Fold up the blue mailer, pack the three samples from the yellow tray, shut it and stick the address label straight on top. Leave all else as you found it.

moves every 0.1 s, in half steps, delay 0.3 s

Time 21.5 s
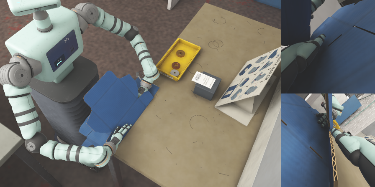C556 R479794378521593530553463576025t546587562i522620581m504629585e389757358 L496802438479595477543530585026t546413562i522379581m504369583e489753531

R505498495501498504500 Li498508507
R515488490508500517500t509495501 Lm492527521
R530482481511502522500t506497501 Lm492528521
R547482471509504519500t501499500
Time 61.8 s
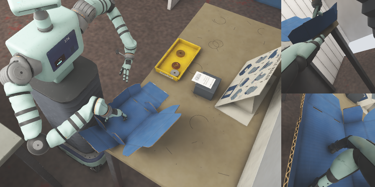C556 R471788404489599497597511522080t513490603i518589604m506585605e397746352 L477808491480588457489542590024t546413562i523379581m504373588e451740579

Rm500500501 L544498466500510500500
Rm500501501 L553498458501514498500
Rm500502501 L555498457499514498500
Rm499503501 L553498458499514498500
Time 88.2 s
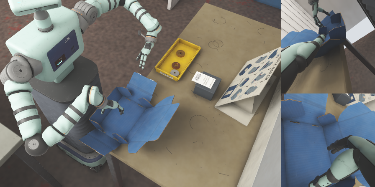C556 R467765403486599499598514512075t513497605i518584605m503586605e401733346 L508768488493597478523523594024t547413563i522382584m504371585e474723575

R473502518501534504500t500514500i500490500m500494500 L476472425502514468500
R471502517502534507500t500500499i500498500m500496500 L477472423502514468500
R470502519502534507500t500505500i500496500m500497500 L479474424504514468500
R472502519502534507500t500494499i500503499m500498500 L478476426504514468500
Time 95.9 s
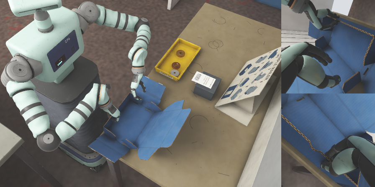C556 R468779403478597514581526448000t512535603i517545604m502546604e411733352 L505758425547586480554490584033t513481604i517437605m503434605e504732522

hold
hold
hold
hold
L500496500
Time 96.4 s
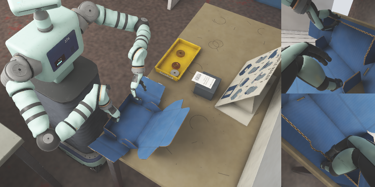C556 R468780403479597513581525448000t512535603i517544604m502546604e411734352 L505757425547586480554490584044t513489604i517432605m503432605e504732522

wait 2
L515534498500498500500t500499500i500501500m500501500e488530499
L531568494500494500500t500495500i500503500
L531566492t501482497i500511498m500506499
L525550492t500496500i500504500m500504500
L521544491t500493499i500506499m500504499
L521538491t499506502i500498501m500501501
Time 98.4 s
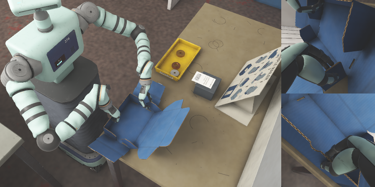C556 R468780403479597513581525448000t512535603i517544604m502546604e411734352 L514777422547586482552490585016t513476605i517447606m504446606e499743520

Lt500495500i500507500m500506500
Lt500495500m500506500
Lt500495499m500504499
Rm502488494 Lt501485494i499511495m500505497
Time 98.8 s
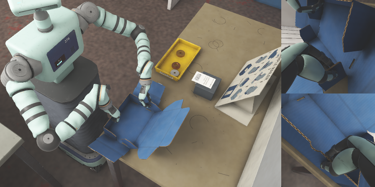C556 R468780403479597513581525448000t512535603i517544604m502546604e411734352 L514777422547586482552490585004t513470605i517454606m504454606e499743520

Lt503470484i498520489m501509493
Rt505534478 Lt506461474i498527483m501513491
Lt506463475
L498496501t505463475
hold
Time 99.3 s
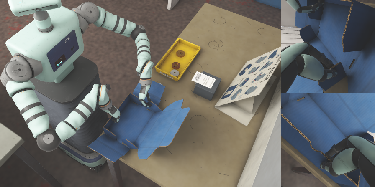C556 R468780403479597513581525448000t512535603i517544604m501546604e411734352 L514777422547586482552490585000t513467604i517457605m504457605e499743520

hold
L490502506496500493500
Rt506534477i499479488m503487493 L483510510491500485500
L480514511491502481500
L480516511489502480500
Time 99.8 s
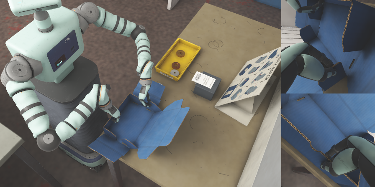C556 R468780404479597514581525448000t511535603i517544604m501546604e411734352 L514777422547586481552490585000t513466604i517457605m504457605e499743520

Rm498491495 L482520512490502483500
L485522510490502483500
L487524509490502485500
L488524507493502488500
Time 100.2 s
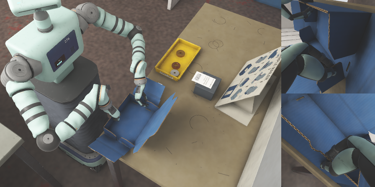C556 R468780403479597514581525447000t512535603i517544604m507546604e411734352 L511780424559577474551490585000t513466604i517457605m504458604e494749526

Rm500489494 L493516504496500491500m501511494
hold
hold
L501502498501500502500
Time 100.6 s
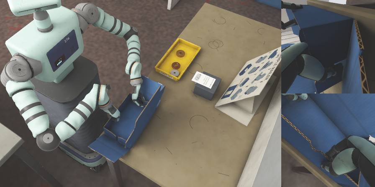C556 R468780404479597514581525448000t512535603i517545604m504546604e411734352 L508784426566568468551490585000t513466604i517457605m504458604e488755530

hold
R498500501
R498494501t504527485i499483492m500491496
Rt501510496i500494497m500497498
R498496499t500499500i499500500m500500499
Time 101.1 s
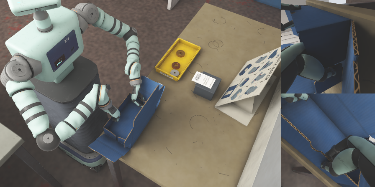C556 R468780404479597514581525448000t512535603i517545604m504546604e411734352 L508785426567567468551490585000t513466604i517457605m502458604e487756531

Rt500499500i499501500m501501500
R498496501t500499500i500501500m500502500
Rt500499499i500502499m500503500 Li498527483m503510495
Rt500494500i500506500m500506500
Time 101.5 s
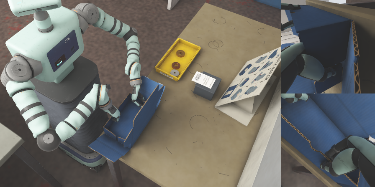C556 R468780403478597514581526448000t512534603i517546605m503547604e411733352 L508785426567567468551490585000t513466604i517457605m502458604e487756531

Rt501488500i500511500m500509500 L499500502
Rt501487501i501509501m500507501
Rt501493501
R498494499t500497501i501503501m500503501
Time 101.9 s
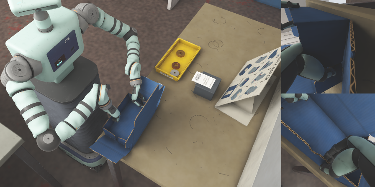C556 R468780404478597514581526448006t511531603i517549604m504550604e411733352 L508785426567567468551490585000t513466604i517457605m501458604e487756531

R498472499t500498500i500504500m500504500
R498448499t500499500i500503500m500503500
R497438495501494498500t500496500i500505500m500505500
R493438488500486494500t500497500i500503500m500503500
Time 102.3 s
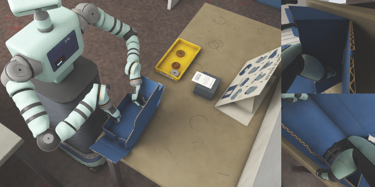C556 R468779403478597514581526448025t512520604i518558605m503557605e411733351 L508785426567567468551490585000t513466604i517457605m501458604e487756531

R487446478496478491500t500495500i500505500m500505500
R485450469497470489500t500497500i500502500m500502500
R485454465497466487500t500495500i500504500m500504500e441502472
R483458464496464484500t500497500i500502500m500502500
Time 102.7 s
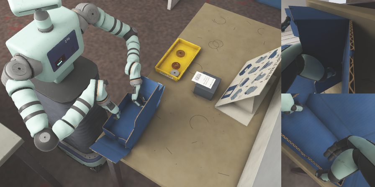C556 R468767402480597513584524452033t512517604i518563605m503563605e411725348 L508785426567567468551490585000t513466604i517457605m501458604e487756531

R483460464495464486500t501495500i500504500m500504500
R483460464495466486500t501498500i500502500m500502500
R483460464497466487500t500496500i500504500m500504500 Lt505463475i498528482m503510495
R483464462497464487500t500498500i500502500m500502500
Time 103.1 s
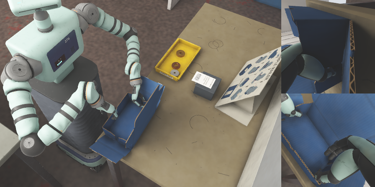C556 R465757394488599506596513474041t512512604i518566605m503566605e399724342 L508785426567567468551490585000t513466604i517457605m501458604e487756531

R483474454498464485500t500496500i500505500m500505500
R481486447500466484500t500498500i500502500m500502500e414514496
R479498440501468482500t500495500i500504500m500504500
R478506434501468480500t500498500i500502500m500502500
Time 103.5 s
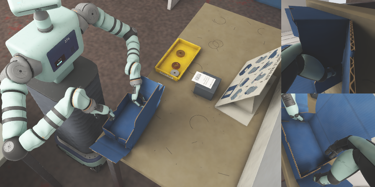C556 R461749386498600501600502500048t513509604i518570605m503570605e384722338 L508785426567567468551490585000t513466604i517457605m501458604e487756531

R479510432501468480500t500495500i500504500m500505500
R479510432501468480500t500498500i500502500m500502500
R479510432501468480500t500495500i500504500m500504500e454528519
R481510433501468480500t500498500i500502500m500502500e470536519
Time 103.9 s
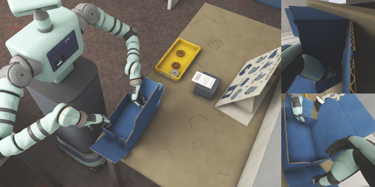C556 R458748373511599503596488525056t513505604i518574605m503574605e365724338 L508785426567567468551490585000t513466604i517457605m502458604e487756531

R480512435503468480500t500495500i500505500m500505500e487538517
R483516440505468481500t500498500i500502500m500502500e502542515
R487524449508470479500t500495500i500505500m500505500
R490534458512472478500t500498500i500502500m500502500
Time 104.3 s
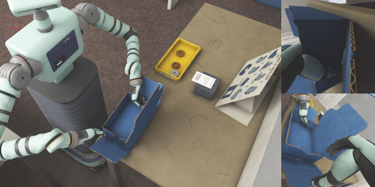C556 R454751358525596510584473547064t513501604i518577605m503578605e353729341 L508785426567567468551490585000t513466604i517457605m502458604e487756531

R493540465516472479500t500495500i500505500m500505500
R496544468516472479500t500498500i500502500m500503500
R498548468518474480500t500495499i500504499m500506500
R498556470515474481500t500498499m500503500e571536515
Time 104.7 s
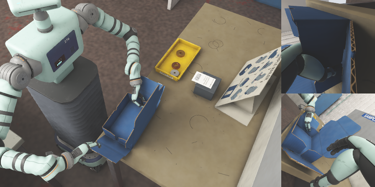C556 R451755347536591521568459560072t512497604i518582605m503581605e355739345 L508785426567567468551490585000t513466604i517457605m502458604e487756531

R500576485507480489500t500498499m500502500e572546525
R504590499499488498500e557538526
R505560505e531518515
R502518507e511502505
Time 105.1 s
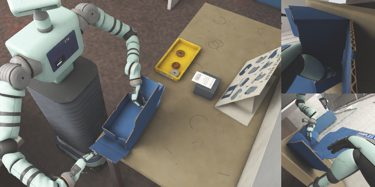C556 R450765339544579541547440564080t512493604i518586605m503587605e366747348 L508785426567567468551490585000t513466604i517457605m502458604e487756531

Re504498501
hold
L499502502
R499496502
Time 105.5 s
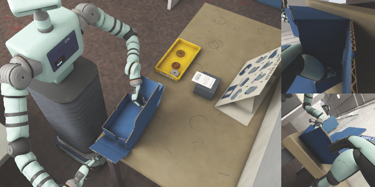C556 R450779338544577546540437567080t512492603i518587605m503587605e374752351 L508785426567567468551490585000t513466604i517457605m502458604e487756531

Lt505463474i498529481m503510496
hold
R501496504
hold
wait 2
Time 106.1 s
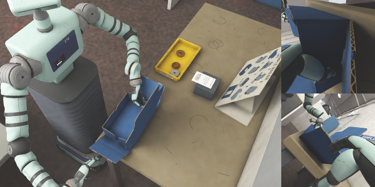C556 R450780338544578545540438567080t512492603i518587605m503587605e374752351 L508785426567567468551490585000t512467604i517457605m501458604e487756531

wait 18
Lt504462475m503510495
hold
hold
hold
hold
hold
hold
hold
hold
hold
hold
R519498522498498501500
R539498541498496501500t500499500i500501500m500501500
R542496551
R537496555t500500501i500499501m501500500
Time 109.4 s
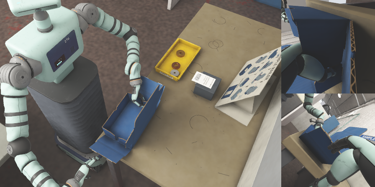C556 R450779338544578545540438567080t512492603i518587605m503587605e374752351 L508785426567567468551490585000t512467604i517457605m501458604e487756531

R533494556i500499501m501500500
R531492556502500499500t501502501i500498501m500498500
R532488558508500494500
R532482560515500491500t500503501i500497501m499498500
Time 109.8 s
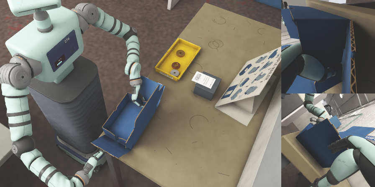C556 R459780348542579545540439569080t512491603i518588605m503588605e377755354 L508785426567567468551490585000t512467604i517457605m501458604e487756531

R530480558517500490500t500504501m500499500 Li498530480m503511494
R529478553515500490500t500516503i499491502m500494500
R526476548512500493500t501529502i499483502m500489500
R523478545507500496500t501533500i499480501m500488500 Lm502509496
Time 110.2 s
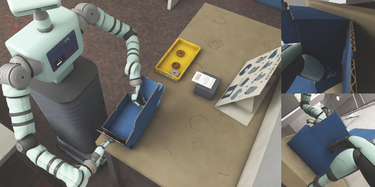C556 R466777361545574550538434565080t513493604i518585606m503586605e379760359 L508785426567567468551490585000t512467604i517457605m501458604e487756531

R522484543500500500500t502533495i499481498m500488500
R520492541495500503500t502523492i500486496m500488499 Lm500506498
R516502533488500505500t499492499i501498497m500485500 Lm498502500
R514510524483500508500t498486501i501502498m500486500
